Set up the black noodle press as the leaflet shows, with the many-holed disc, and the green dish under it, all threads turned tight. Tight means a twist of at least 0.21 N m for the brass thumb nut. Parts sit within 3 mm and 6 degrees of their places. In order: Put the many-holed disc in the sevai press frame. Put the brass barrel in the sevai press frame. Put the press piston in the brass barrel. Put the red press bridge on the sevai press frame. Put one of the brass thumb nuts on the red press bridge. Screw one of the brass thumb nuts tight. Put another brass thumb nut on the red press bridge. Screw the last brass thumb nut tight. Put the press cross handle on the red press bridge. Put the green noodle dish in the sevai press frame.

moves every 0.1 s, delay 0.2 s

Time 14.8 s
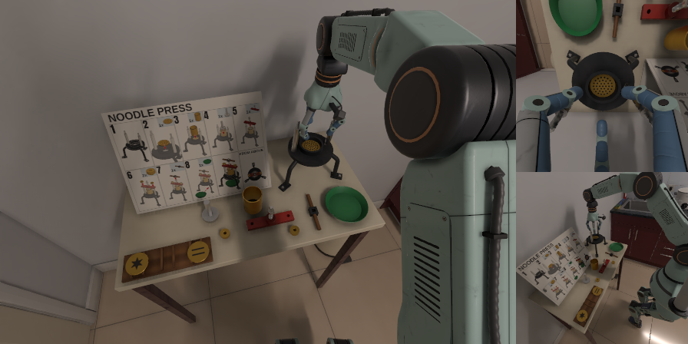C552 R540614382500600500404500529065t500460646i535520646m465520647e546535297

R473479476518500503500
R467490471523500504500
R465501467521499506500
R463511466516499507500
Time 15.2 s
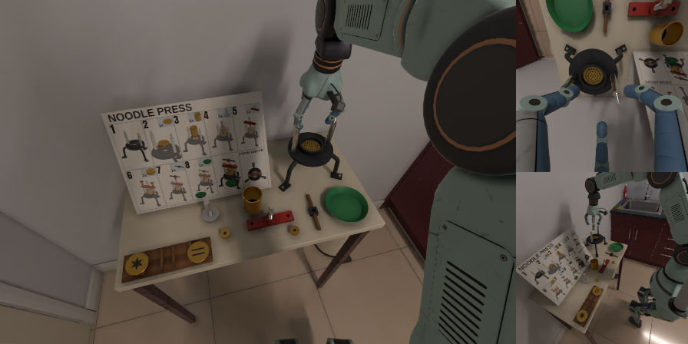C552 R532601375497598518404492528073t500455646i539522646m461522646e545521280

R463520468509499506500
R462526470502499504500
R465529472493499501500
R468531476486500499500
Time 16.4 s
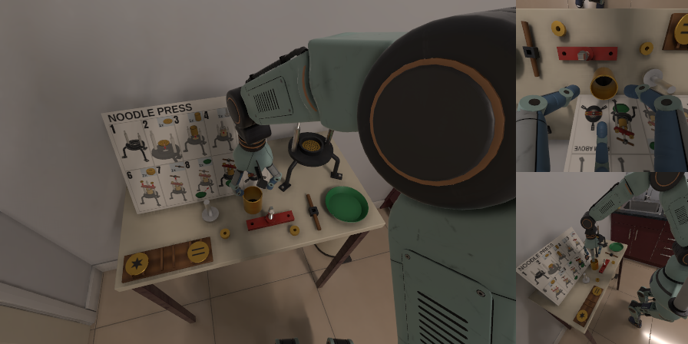C552 R495632345500600501404500529074t500455646i539522646m461522646e531524280

R500500500
hold
hold
R500503500
R500507500
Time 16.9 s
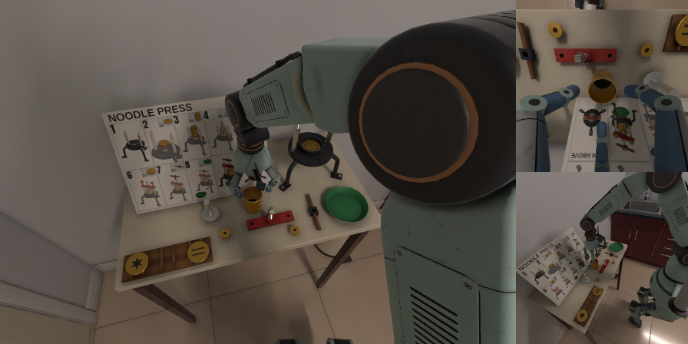C552 R494634345500600500404500529074t500455646i539522646m461522646e530524281

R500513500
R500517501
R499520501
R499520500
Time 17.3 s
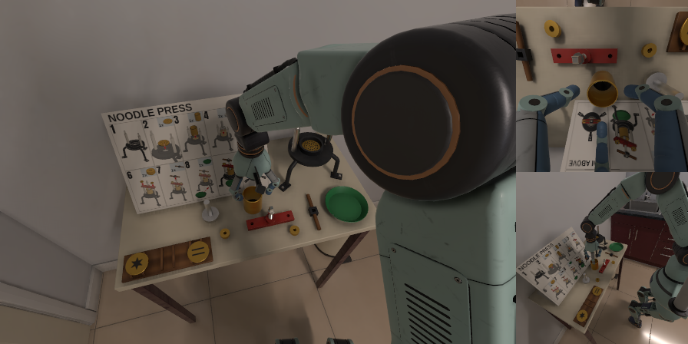C552 R494638345500600500404500529074t500455646i539522646m461522646e529526282

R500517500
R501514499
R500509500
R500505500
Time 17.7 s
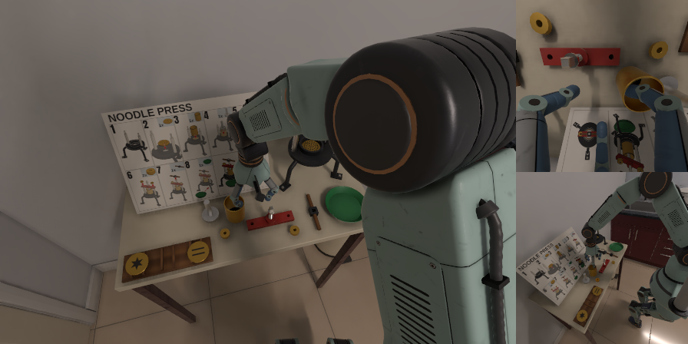C552 R494646345500600500404500529074t500455646i539523646m461522646e528529286

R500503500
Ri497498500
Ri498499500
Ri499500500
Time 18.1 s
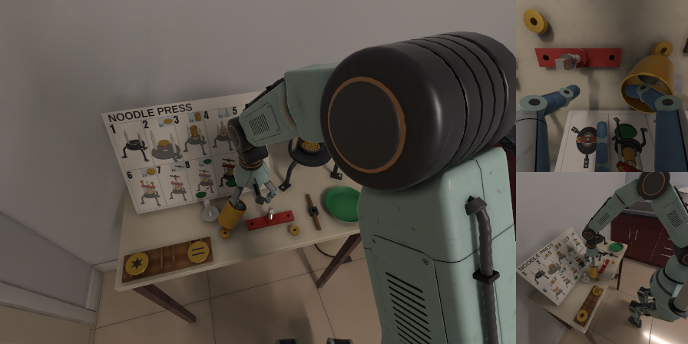C552 R494648345500600500404500529074t500455646i540523646m461522646e527530287

hold
R500497500
R500494500
R500488500
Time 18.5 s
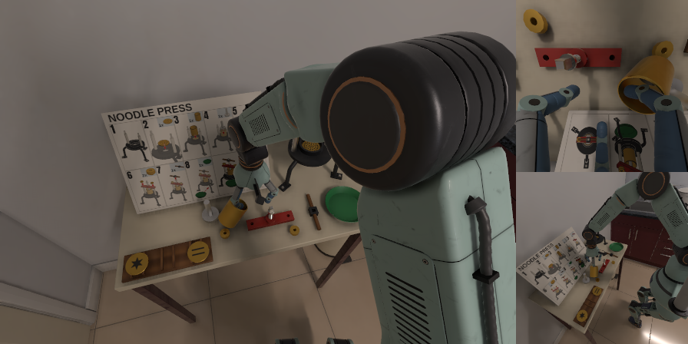C552 R494648345500600500404500529074t500455646i539523646m461522646e527530287

R500480500
R500476500
R500476500
R500480500
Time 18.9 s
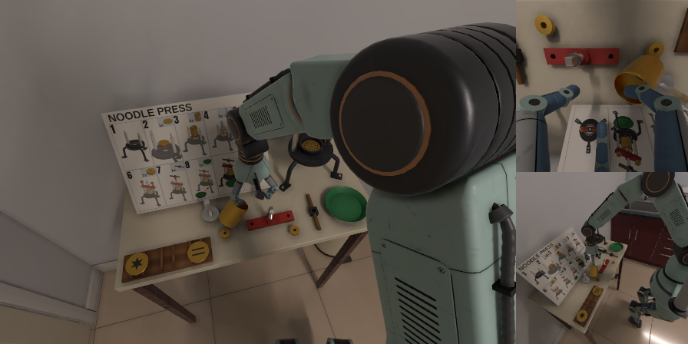C552 R494641345500600501404500529074t500455646i539523646m461522646e528528285

R500488500
R500495500
R500498500
hold
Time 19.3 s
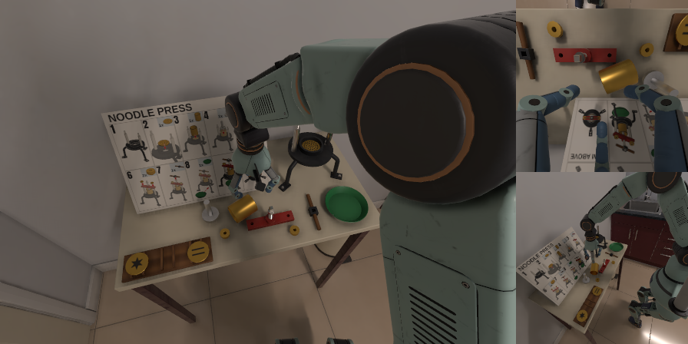C552 R494634345500600501404500529073t500455646i538523646m461522646e530525281

hold
hold
hold
R500499500499502501500t500512500i490494500m510494500
R500498500498505503500
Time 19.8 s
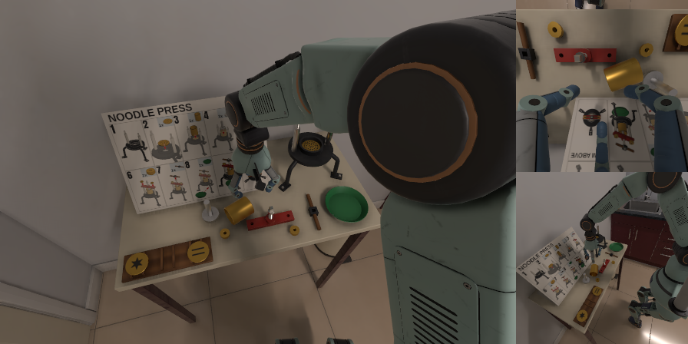C552 R494634345500600500404500529073t500455646i538523646m461522646e530525281

R501498499496509507500t500512500i490494500m510494500
R502499497494514510500t500502500i498499500m502499500
R503501496491517512500t500505499i493496498m507496498
R502502496489519513500t500504500i496497500m504498500
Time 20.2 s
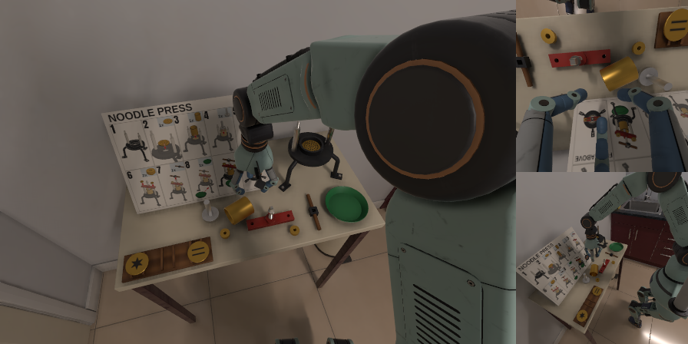C552 R494633344492600496408494539050t500468646i528517646m471517647e531524281

R502504497488520513500
R502505497487520513500t500502500i498498500m503498500
R502505498485520512500t500507498i491495497m510494497
R502505498483519512500t500502499i497499499m503498499
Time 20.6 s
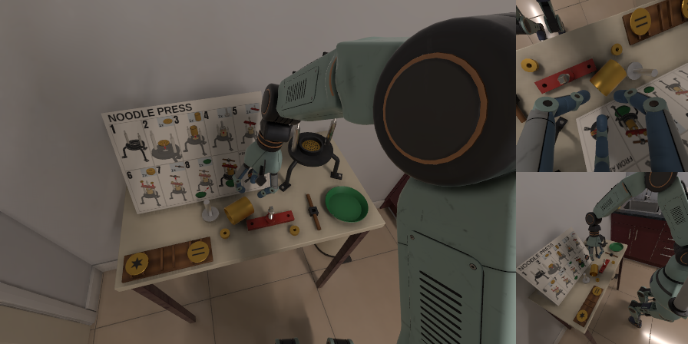C552 R495634343470594485426487565041t500472646i524514646m475514646e536525284

R502506498482518511500t500498501i502502501m498501501
R502507498482518511500i505503502m495503502
R501507499481517510500t500498501
R501507499481516509500
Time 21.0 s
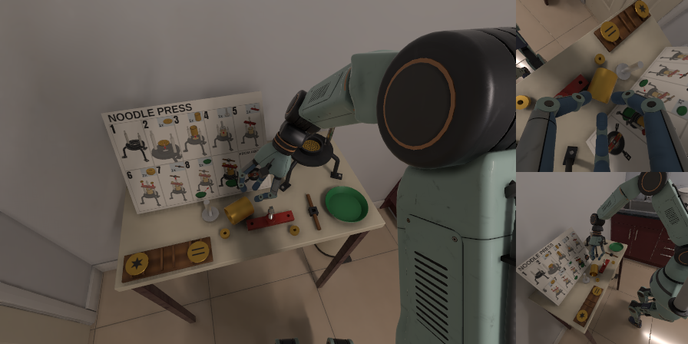C552 R495636341449582474450496586036t500473646i522513646m478512646e540530291

R501507500483513507500
R501506500487509506500
R500504500492505504500
R500503499496502502500
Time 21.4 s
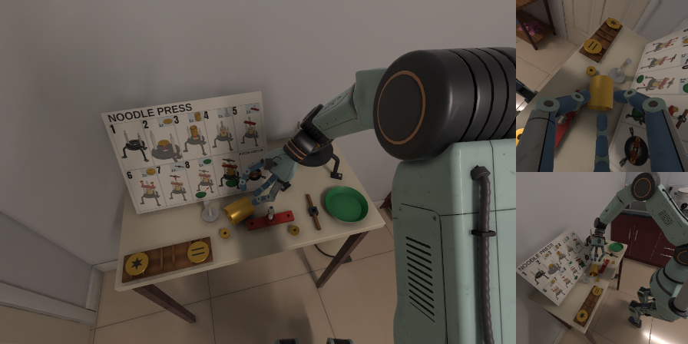C552 R495639341433567467469515594039t500472647i524514646m476514647e544537298

hold
hold
hold
hold
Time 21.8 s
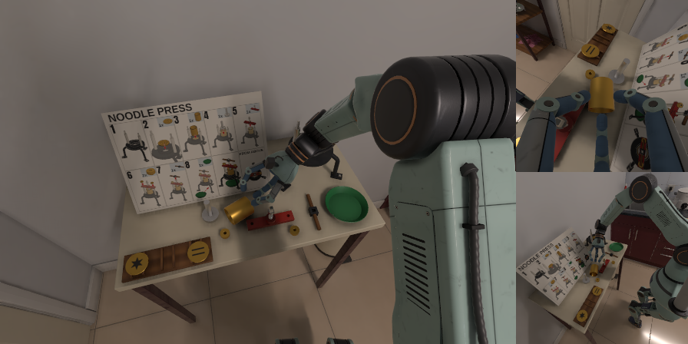C552 R495639341430563466471519594040t500472647i524514646m476514647e545540301

hold
R500503500
R499506500
R497511500500501500500
R495514500
R494513498
R493510497
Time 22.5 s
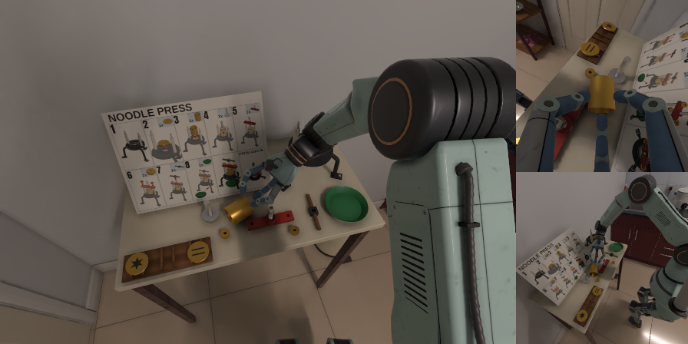C552 R494642341430563466472519594040t500472647i524514646m476514647e544541302

R492506496
R491504494
R490503493
R491502494
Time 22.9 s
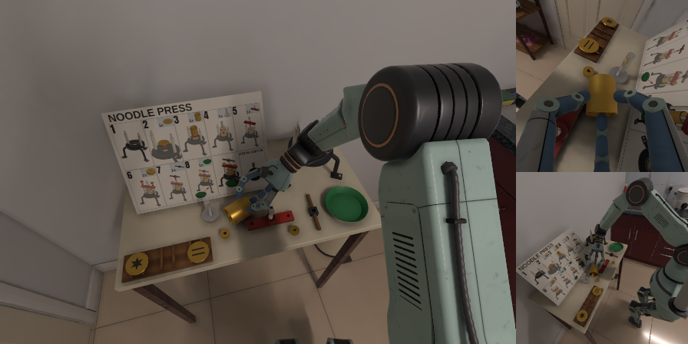C552 R491647340430563466472519594040t500472647i524514646m476514647e543543303

R494501496
R496501498m501500500
Rt500506498i493496497m508496497
R501500500t500505500i496498500m504498500
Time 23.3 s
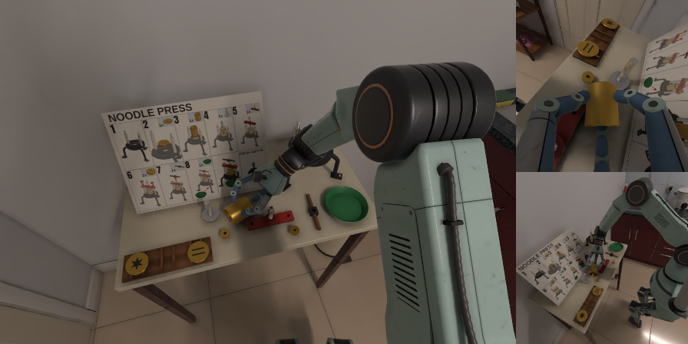C552 R487648337430563466472519594040t500472647i524514646m476514647e541543303

R502499501t500505499i494496498m506496498
Rt500511496i487492494m513492494
R501500501t500501500i499499500m501499500
R502500501t500506498i493496498m507496497
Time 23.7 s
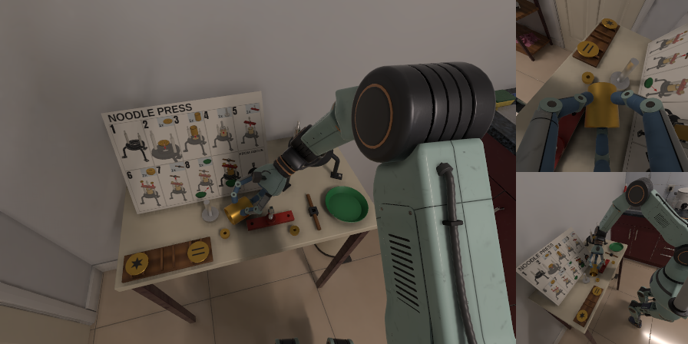C552 R487648337430563466472519594029t500477646i519512645m481511646e541543303

R502499501t500511495i487493493m514492492
Rt500516492i482490489m519489488
R501499501t500514493i482490488m521489486
R502500501t500514492i481490486m524488483
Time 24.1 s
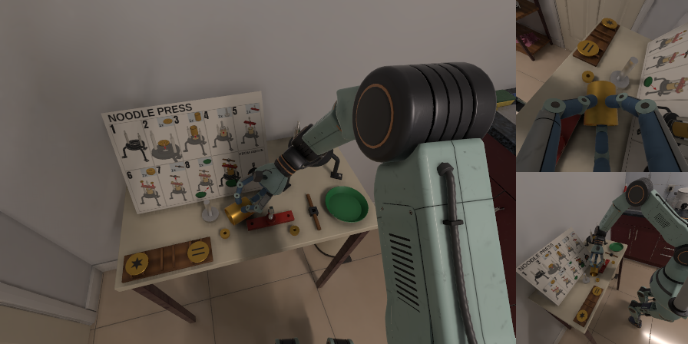C552 R488648338430563466472519594010t500486642i511506642m488506643e541543303

R502500501
Ri484494489
R501500501i485494490
hold
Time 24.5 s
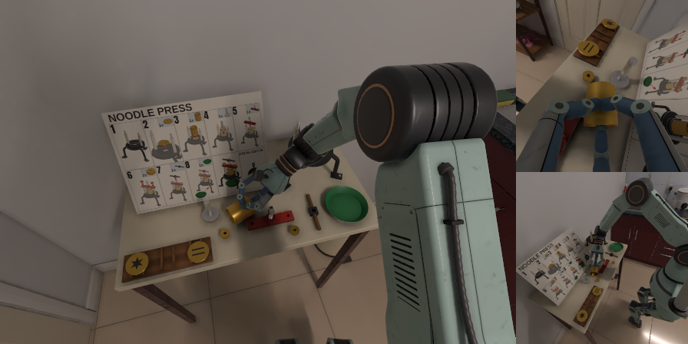C552 R488647338430562466472519594003t500491640i506500638m488505643e541543303

hold
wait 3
R500499501
R500497501
R499495501
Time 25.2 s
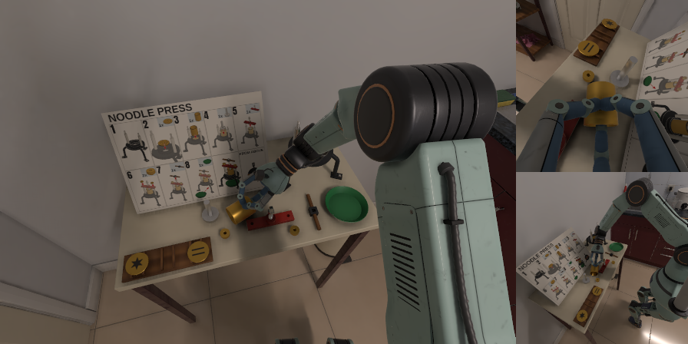C552 R489647338430562466472519594002t500491640i506500638m488505643e541543303

R499493502
R499491502i484495489m522489483
R499490502i483494489m520490485
R498490502501500497500t500508495i487496492m517492488
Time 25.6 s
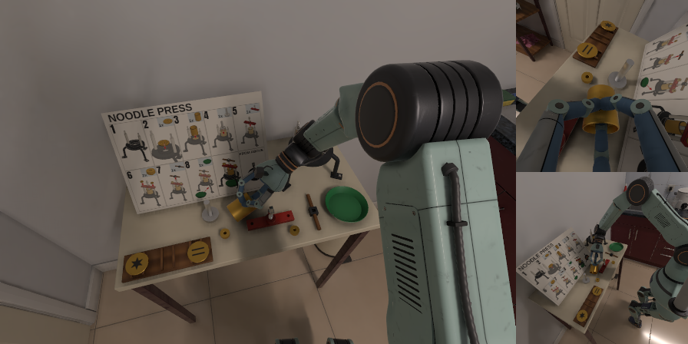C552 R488645339430563466472519594001t500491640i507500639m491504642e541542302

R498491502503501494500t500509494i486495490m518491487
R499493501504501490500t500511494i485494489m519490486
R500495500505501487500
R499496500507502485500
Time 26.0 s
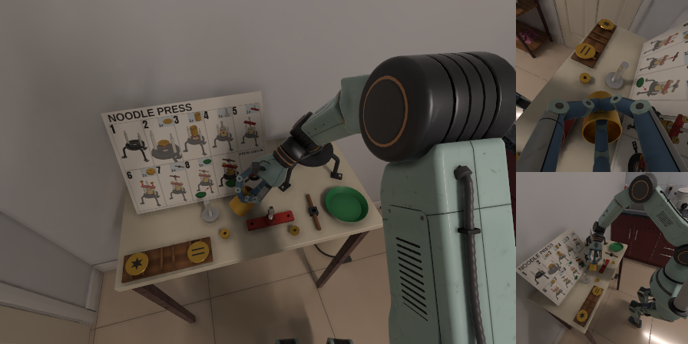C552 R488641340434568469474518595000t500492640i506501639m492504641e541539299

R499497499508502483500
R499498499508502482500
R499498499508502482500
R499498499508502482500
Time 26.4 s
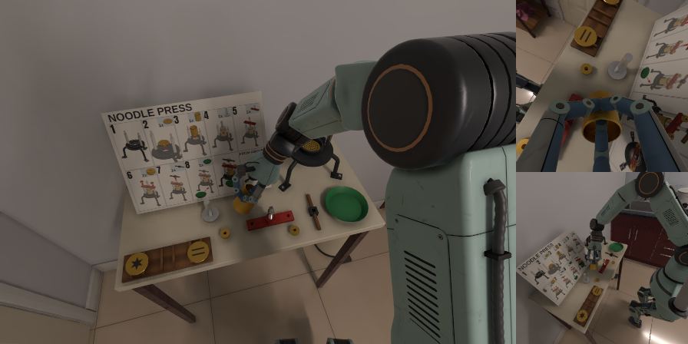C552 R488641340451585478481514597000t500492641i506501639m492504642e537532292

R498498500508502482500
R498498500507501482500
R498498500507501483500m519490485
R499499499507502484500
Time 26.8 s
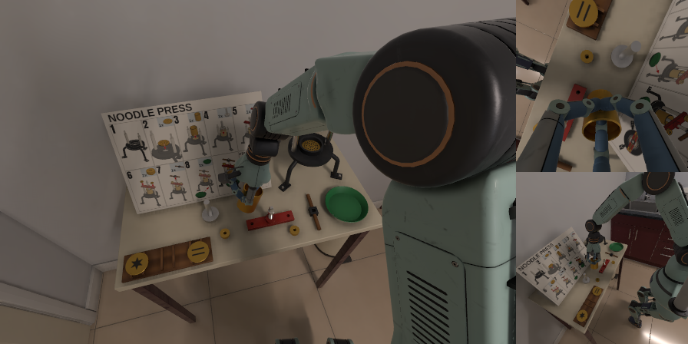C552 R488641340476596490487507599000t500492641i506500639m492504642e533527285

R499499499506502487500
R499499500504501491500t500511493
R500499500502501495500
R500499500
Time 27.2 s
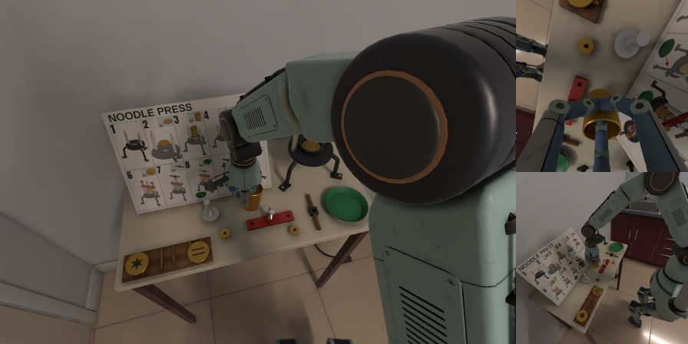C552 R488641340497600499490501599000t500492641i506500639m492504642e528526282

R500499500501500499500
hold
hold
hold
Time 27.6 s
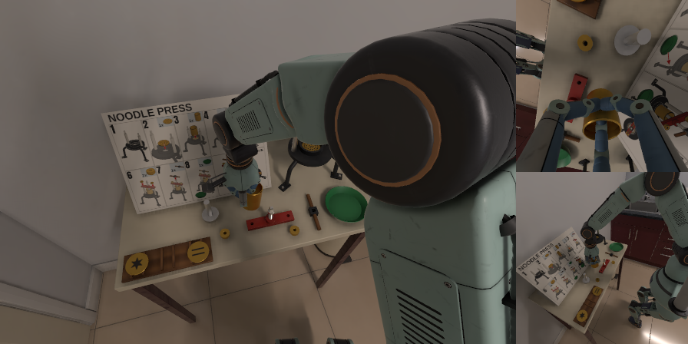C552 R488641340500600501490499600000t500492641i506500639m492504642e526526282

R500502500
R500505501
R500509503
R499512504
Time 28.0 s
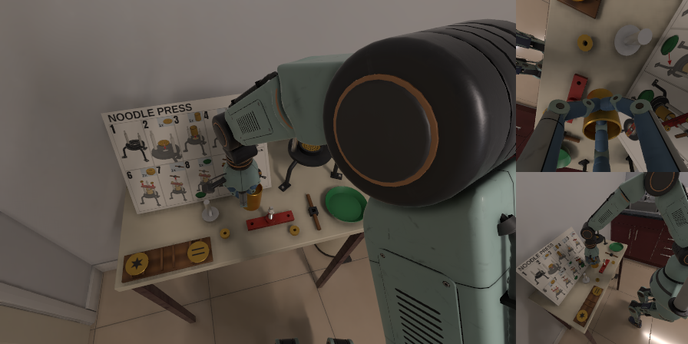C552 R488642340500600501490499600000t500492641i506500639m492504642e526526282

R499512502
R500510501
R500507500
R500504500
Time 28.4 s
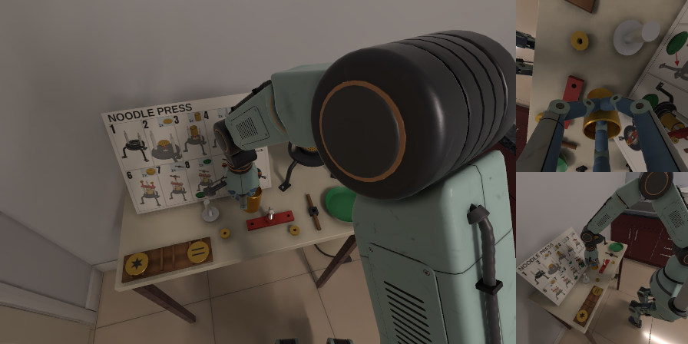C552 R488647341500600501490499600000t500492641i506500639m492504642e525529285

hold
R500500500
hold
hold
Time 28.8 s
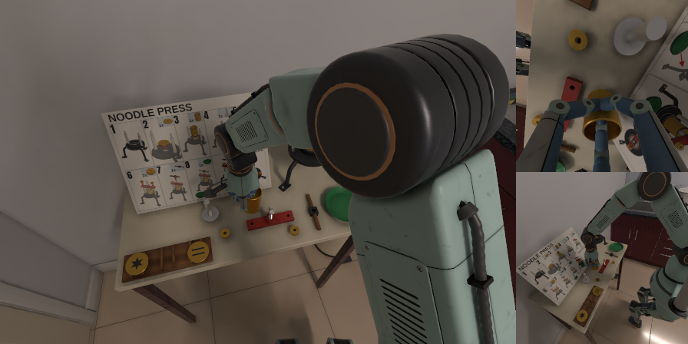C552 R488649341500600501490499600000t500492641i506500639m492504642e524530286

R500500500499500500500t500508495i488496492m515492490
Rt500503499i496498498m505497497
Rt500499500i501500500m499500500
Rt500499500i501501500m499501500
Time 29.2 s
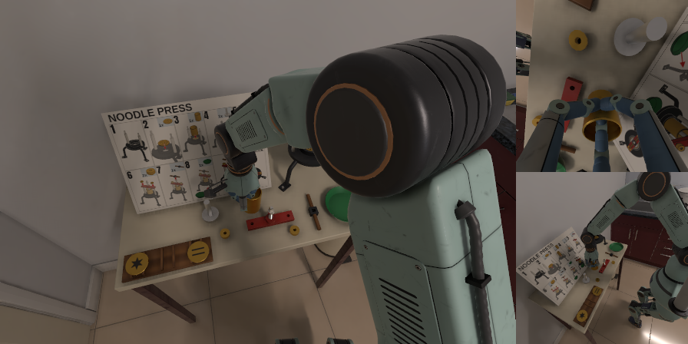C552 R488649341500600500490500600000t500491641i506500639m492504642e524530286

hold
hold
Rt500501499
R500497500
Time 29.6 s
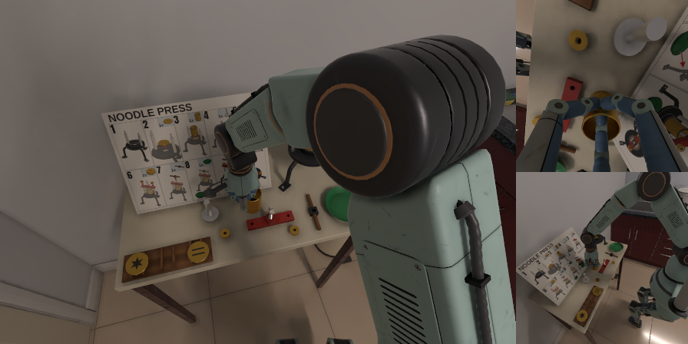C552 R488649341500600500490500600004t500489642i508501640m490505642e524530286

R500493500
R500487500t500502499
R500483500500499500500t500495500i506503501m494503500
R501481500500497500500t500476503i520513505m478513502
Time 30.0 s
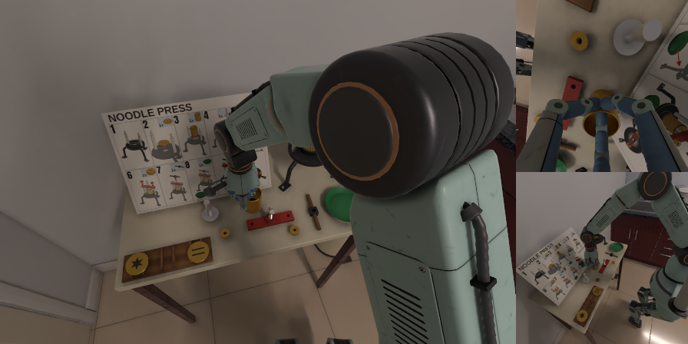C552 R488647341500600500490500600004t500489641i508502640m490505642e524530286

R501481501500493500500t500468505i527518506m473516504
R502486501500487500500t500475504i523516505
R503491502500482500500t500487502i514510503
R504494502500477500500i507505501m495503501
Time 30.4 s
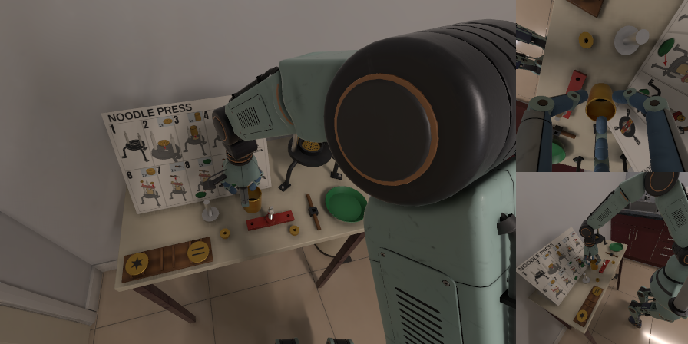C552 R488638342500600500482500598053t500464645i528515645m469517645e526526282

R504496502500475500500t500498500
R503497502500475500500i502501500
R503497502500475500500m499501500
R504497502500474500500
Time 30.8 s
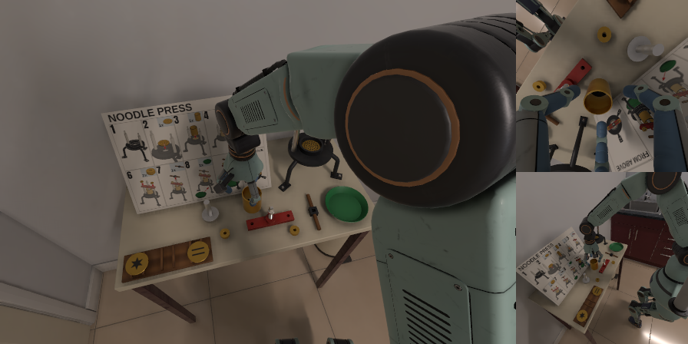C552 R490636342500600500450499586072t500456647i538522647m462522647e528525281

R504497502500474500500
R504497502500475500500
R504497502500475499500
R503498502500478499500
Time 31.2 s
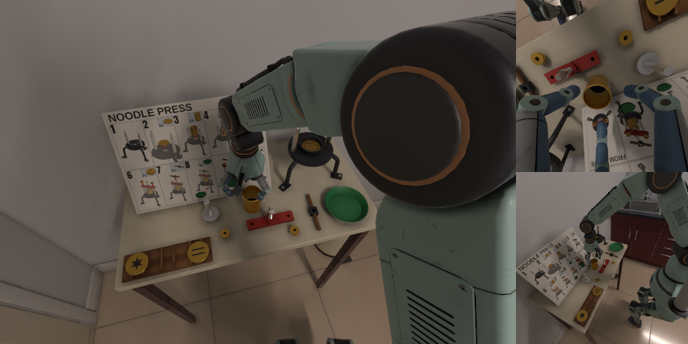C552 R491635343499600500420499560073t500455646i539522647m461522647e529525281

R502498502500482500500
R502499501500487500500
R501499500500493500500
hold
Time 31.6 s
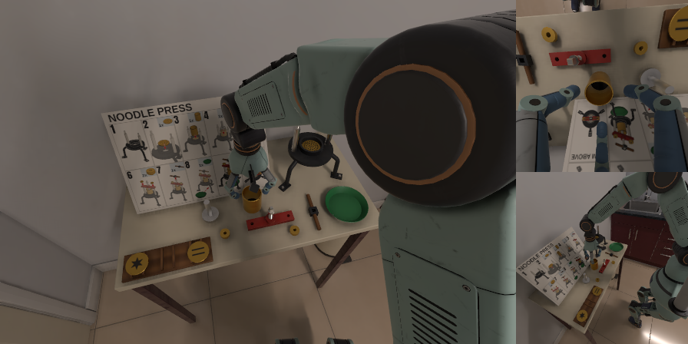C552 R493634344500600501405500532073t500455646i539522647m461522647e529524281

R500500500
R500500501500500500500
hold
R500500500
hold
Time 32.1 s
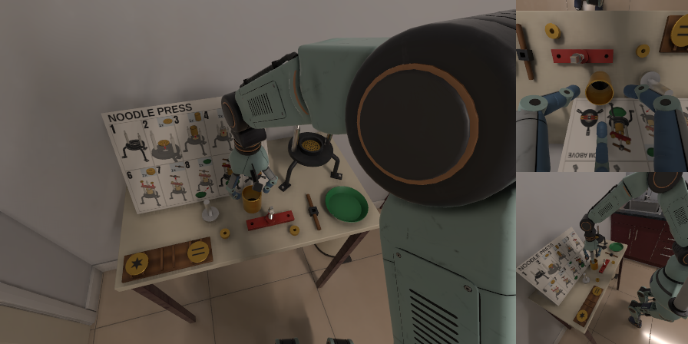C552 R493633344500600501404500529073t500455646i539522647m461522647e529524281

hold
R501503501
R501507502
R502513503
R502517503
R502520502
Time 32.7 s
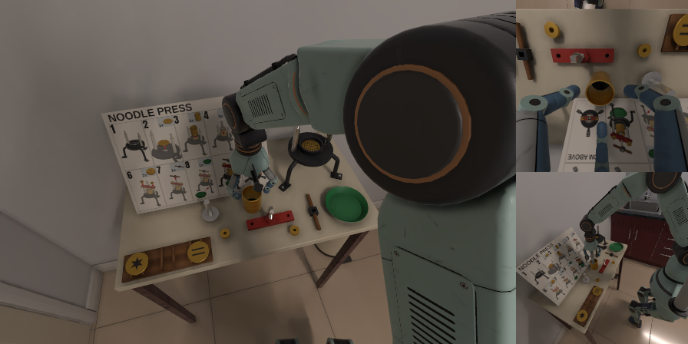C552 R493635345500600500404500529073t500455646i539522647m461522647e529525282

R501521501
R501519501
R501515500
R500509500
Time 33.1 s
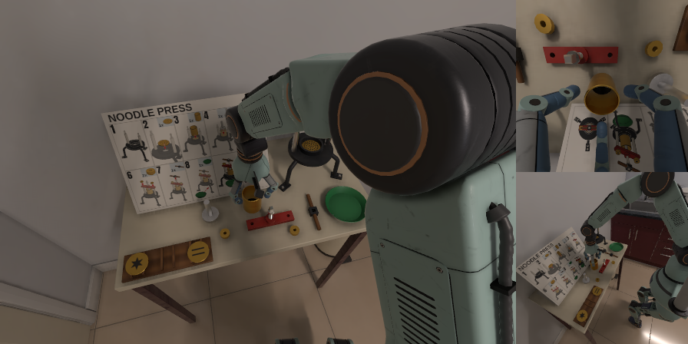C552 R494643346500600500404500529073t500455646i539522647m461522647e528528285

R500505500
hold
hold
hold
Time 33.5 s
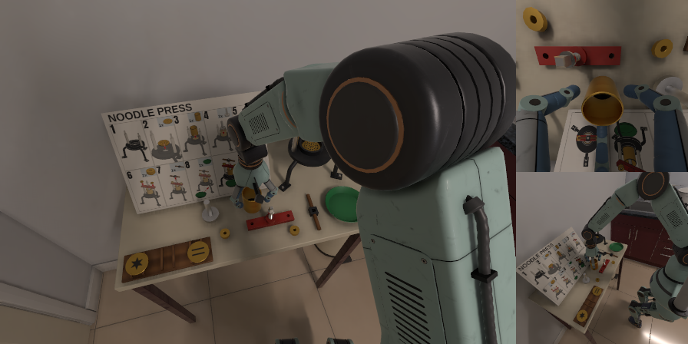C552 R494648346500600500404500529073t500455646i539522647m461522647e527530287

Rt500505500i496498500m504498500
hold
Rt500505500i495498500m504498500
Rt500505500i495497500m504497500
Rt500505500i496497500m504497500
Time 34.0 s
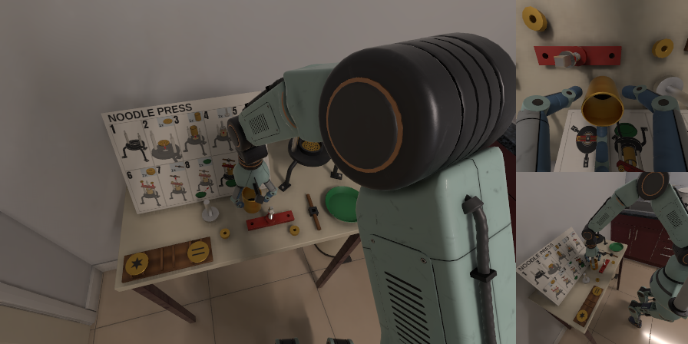C552 R494648346500600501404500529066t500460646i536521647m464521647e527530287

Rt500505500i495497500m505497500
Rt500505500i495497500m505498500
Rt500499500i499500500m505498500
Rt500499500m505497500
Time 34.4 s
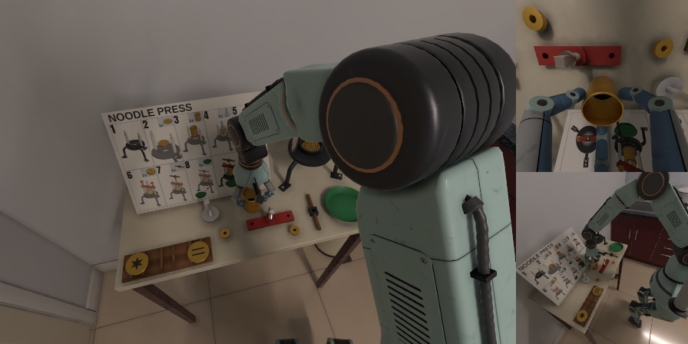C552 R494648346500600501404500529056t500465647i531518647m469518647e527530287

Rt500507498i491495497m507496497
Rt500514496i483490494m515491494
Rt500519494i477486490m521488490
R500499500m521488491
R500496500i478487491
R500488499
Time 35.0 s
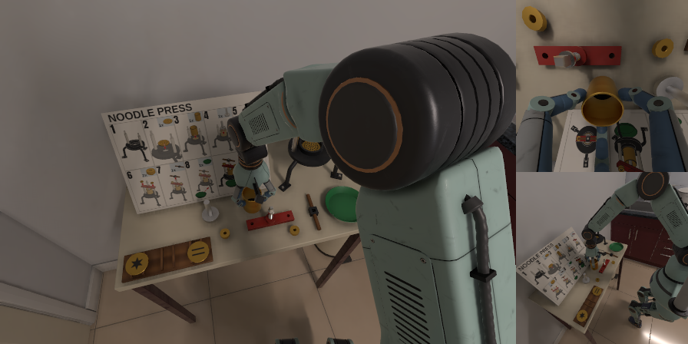C552 R494648346500600500404500529051t500466646i530517646m471516646e527530287

R501477498
R505466495
R509458492
R515455489
